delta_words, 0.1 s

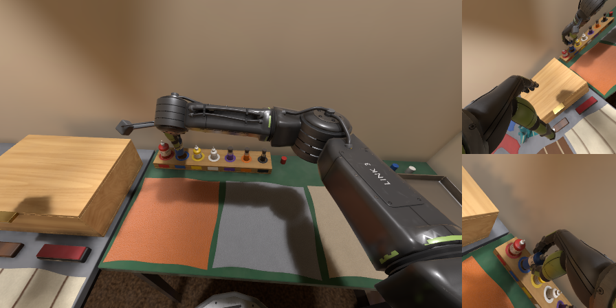R -171 388 443, -4 99 14, -30 -15 94, 23, tips 16 27 124, 24 63 125, 7 66 125, -10 43 56, -22 42 51. L -484 181 151, 0 100 -1, -21 -1 -98, 96, tips 15 12 123, 21 -106 124, 4 -106 125, -13 -107 122, -28 -104 102. Base. Head -8 45. Camera 495, 0 71 71, 100 0 0

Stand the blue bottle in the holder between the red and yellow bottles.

R right 1 down 13 away 13 tipaway 0 close 15t501515496i499495499m500492497r500500500l501499501 L down 1 tipaway 0 B500500500
